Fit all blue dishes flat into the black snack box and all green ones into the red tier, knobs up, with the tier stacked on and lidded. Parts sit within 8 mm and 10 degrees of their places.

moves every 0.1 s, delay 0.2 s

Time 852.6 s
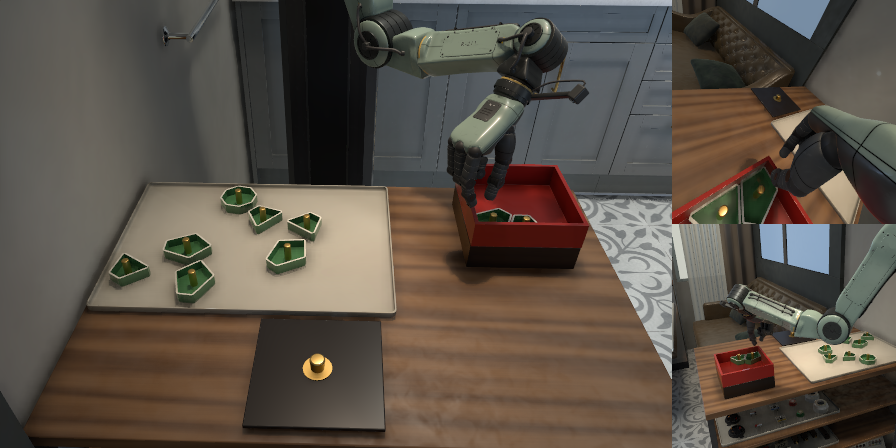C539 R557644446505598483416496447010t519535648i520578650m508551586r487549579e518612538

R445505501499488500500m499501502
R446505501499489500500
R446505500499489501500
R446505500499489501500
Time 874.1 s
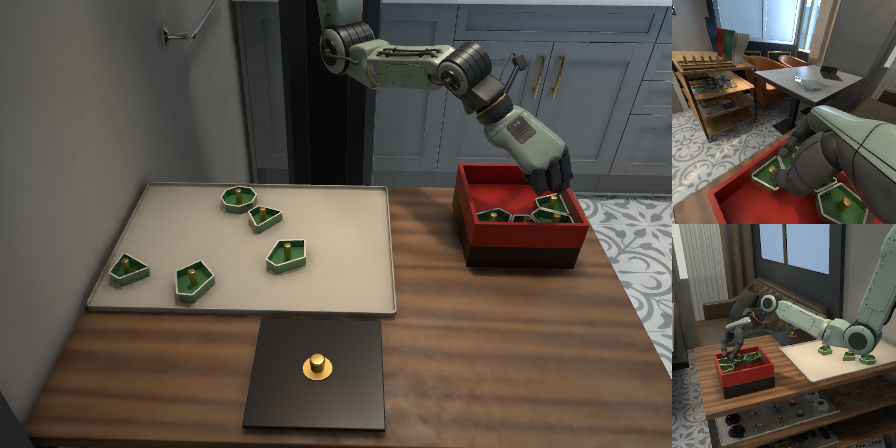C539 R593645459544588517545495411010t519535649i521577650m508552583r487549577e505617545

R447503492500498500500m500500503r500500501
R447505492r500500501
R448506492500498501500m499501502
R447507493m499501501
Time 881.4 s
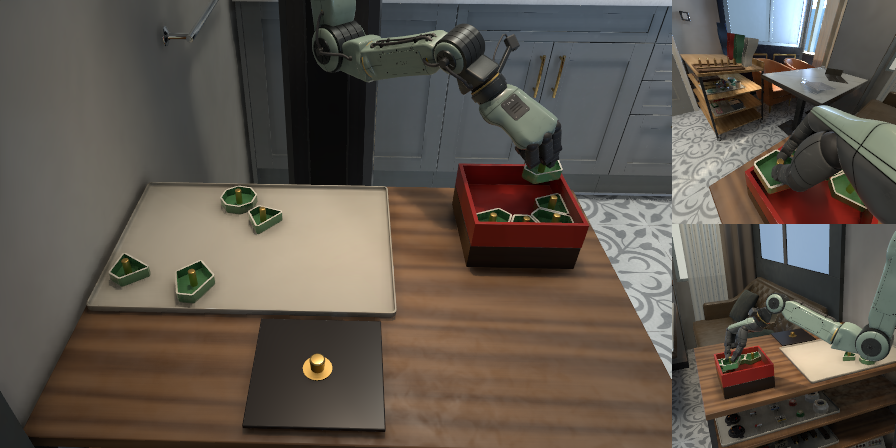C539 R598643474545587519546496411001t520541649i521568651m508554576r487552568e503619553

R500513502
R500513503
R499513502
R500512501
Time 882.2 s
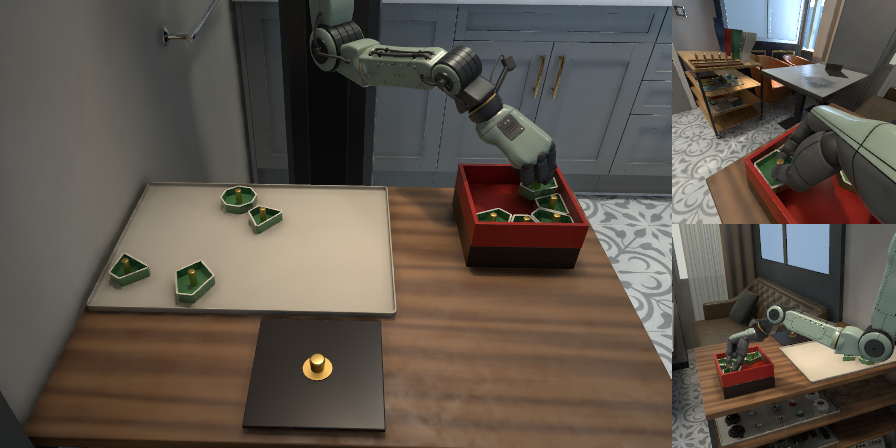C539 R599654475545587519546496411001t520541649i521568651m508554576r487552568e502619554

R501505500t500502499i500498499
R500503500t501500500i500501500
Rt501499500
Ri500501500
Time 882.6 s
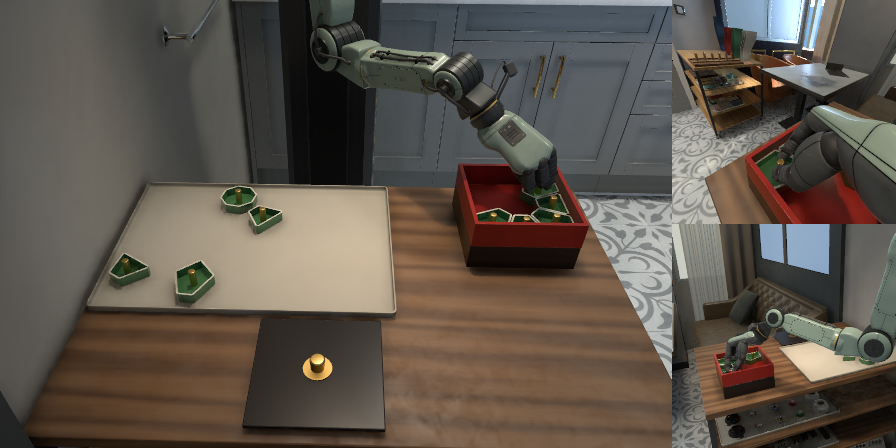C539 R599656475545587519546496411002t519540649i521569651m508554576r487552568e502619554

R500500500t501499500i500501500
Rt500497500i499503500
Rt500494500i499507500m500498503r500498503
Rt499496500i499506499m500499504r500497507
Rt500499500i500503499m500499509r500497508
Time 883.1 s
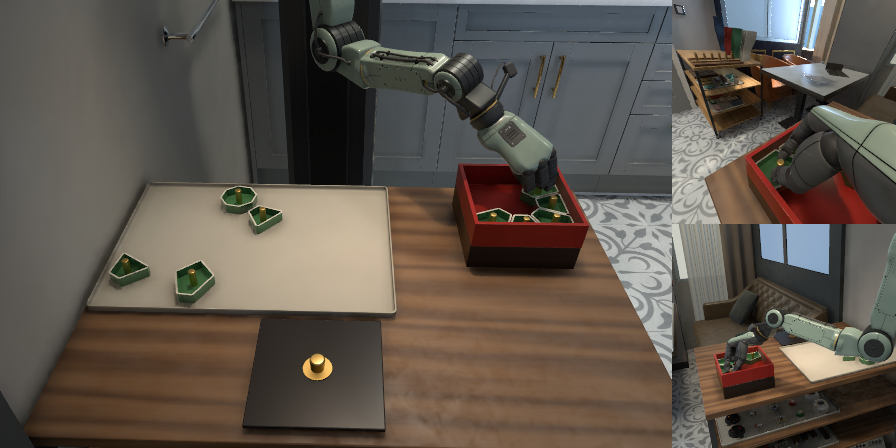C539 R599656475545587519546496411008t520536649i521573651m508554577r487552568e502619554

R500499500t500502500m500500506r500499507
R500492500r500499505
R498484500500501501500t500500499i500501500m500500503
R491476500500503501500t500499500r500500502
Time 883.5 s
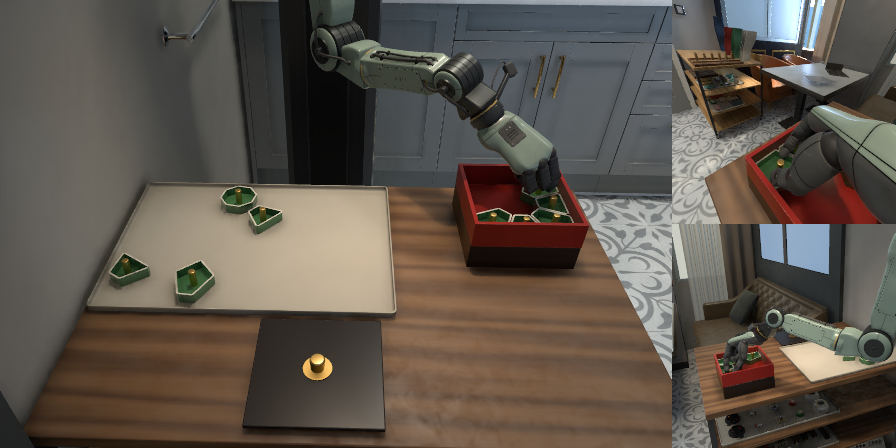C539 R599655475545587519546496411009t520536649i521576650m508553584r487549578e502619554

R482473500499506502500m500500503
R467480500499512504500m500500503
R455490501498516505500
R449498501498518505500
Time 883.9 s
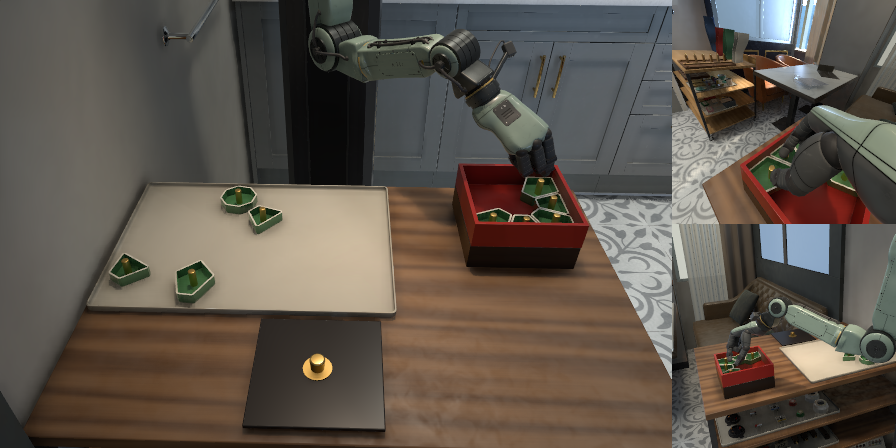C539 R591645474543589513536496407010t520535649i521577650m508553588r487549580e499620558

R448502500499518505500
R448504500499518506500
R450505500499519506500
R449505500500519506500
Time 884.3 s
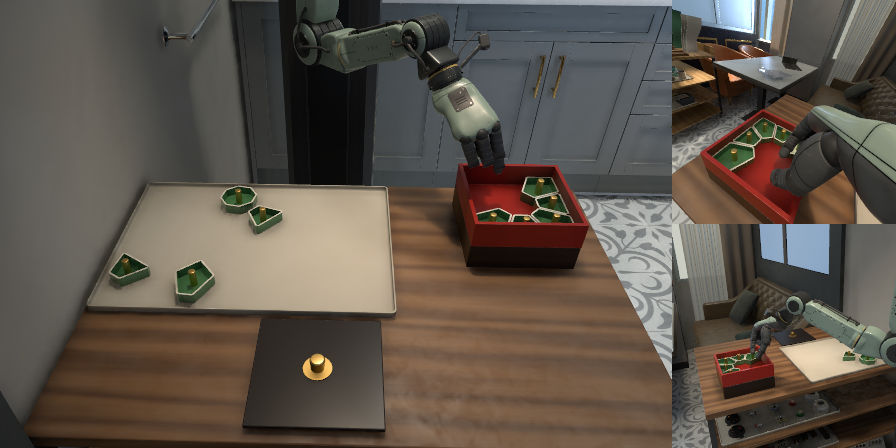C539 R568645474539592499510495401010t520535649i521577650m508552589r487549580e489621569

R449505499500518507500
R449505499501518507500
R449505499501519506500
R449505499501519507500
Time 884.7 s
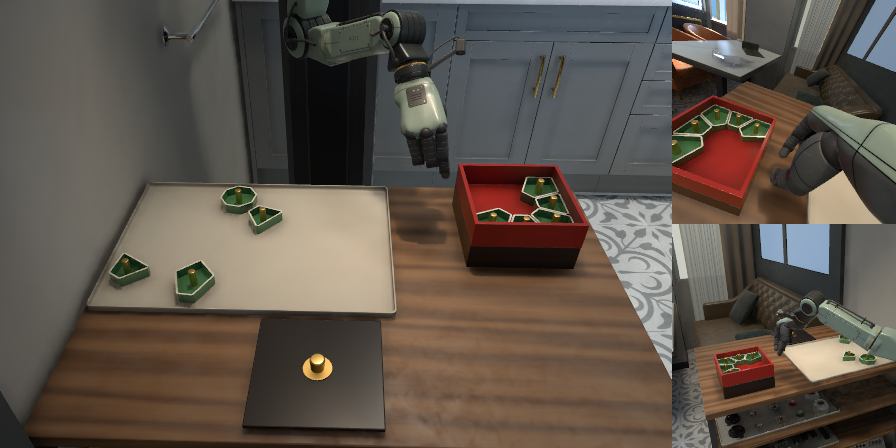C539 R545647473529595490483495402010t520535649i521577650m508552589r487549580e484620578

R449505499501519507500
R450505499502519506500
R450505498503518506500
R449505498503518506500
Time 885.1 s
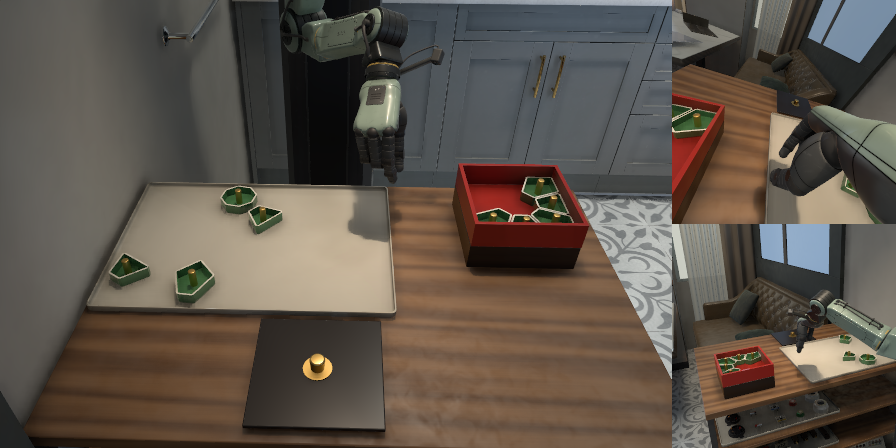C539 R522649473518597486456495410010t520535649i521577650m508552589r487549580e482620583

R448506498503519506500
R448506498503519506500
R449505498504519506500
R449505498504519506500
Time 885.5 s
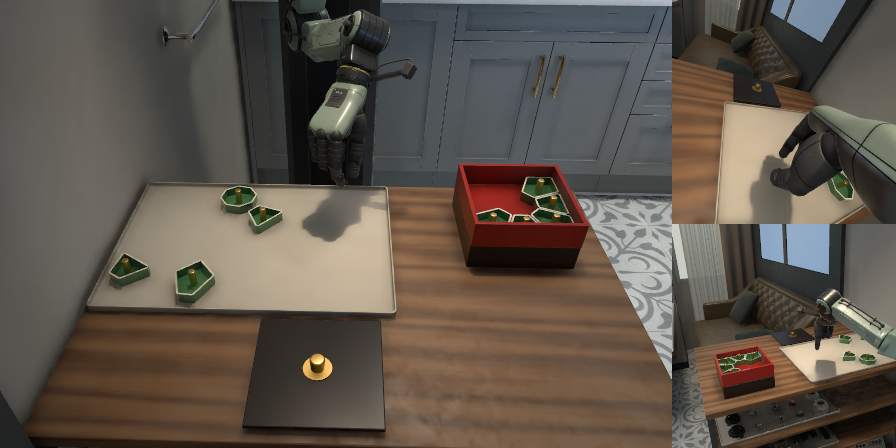C539 R499651472507599487433495426010t520535649i521577650m508552589r487549580e485620583

R450506497504519505500
R451509498505518505500
R454511498505516504500
R462514498503514504500
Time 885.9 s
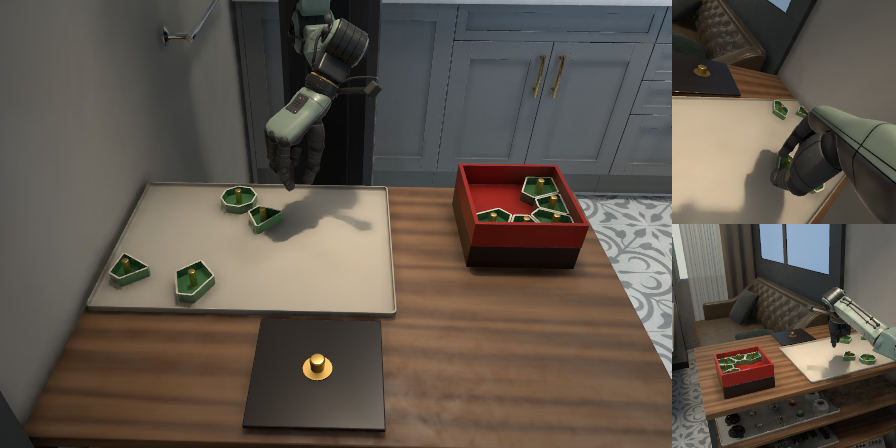C539 R477654471498600493416495446010t520535649i521577650m508552589r487549580e488621578

R472515498502511503500
R484515499502506502500
R493512500
R498507500
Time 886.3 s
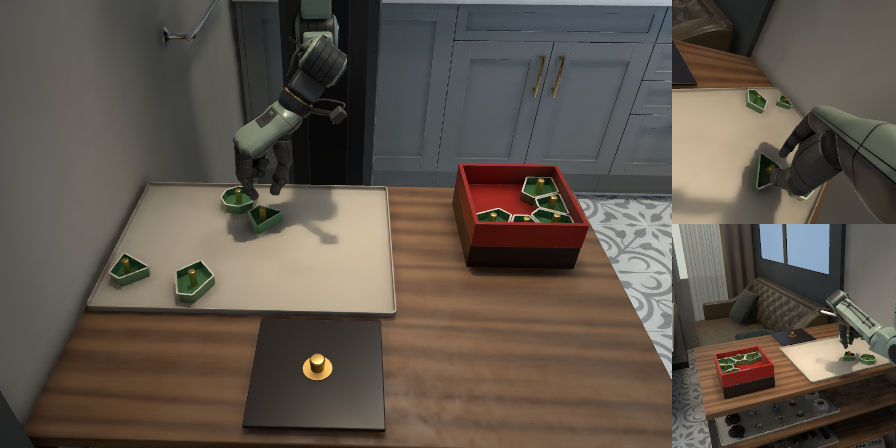C539 R464660471495600497409494460010t520535649i521577650m508552589r487549580e490621573

hold
hold
hold
R501507500
R501513500
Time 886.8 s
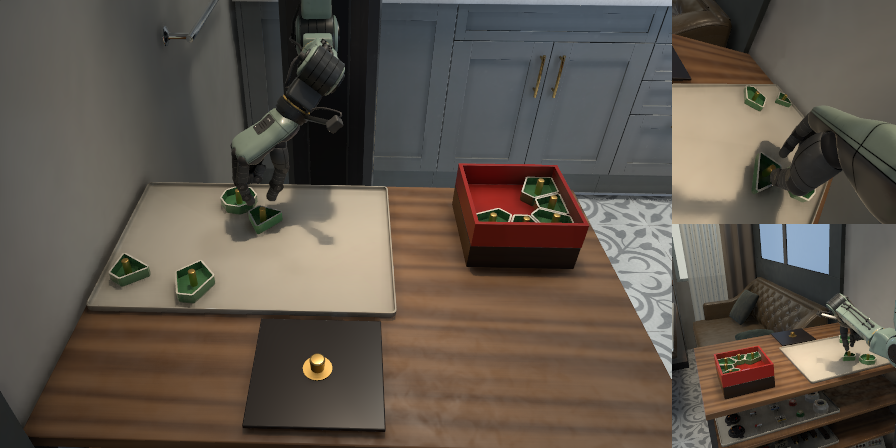C539 R464662471494600497408493460010t520535649i521577650m508552589r487549580e490621573

R500514500
R500512500t500503500i500498500
R500508500t500506500i500495500
R500504500t500506500i500495500
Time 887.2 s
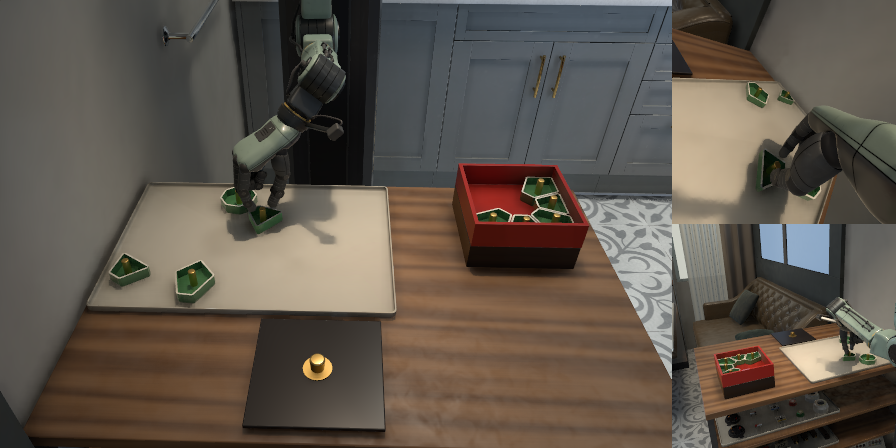C539 R464667471494600498408493460010t520535649i521577650m508552589r487549580e490621574

Rt500506500i501495500
Rt500505500i501495500
R500500500t500501500i501495500
Rt500504499i500497499
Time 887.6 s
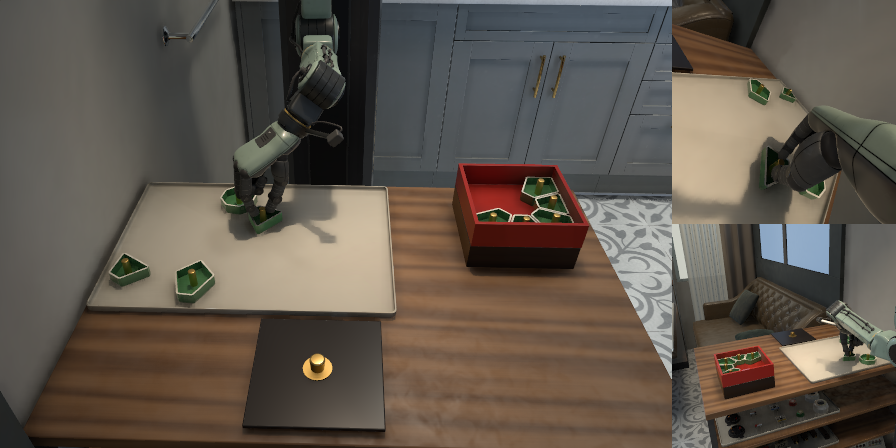C539 R464668471494600497409493460001t520542649i522572650m508552589r487549580e490621574

Rt500508497i500493497m500500497r500500497
Rt501509497i501493497m500500496r500500496
Rt501509497i502491497
Rm500500496r500500497
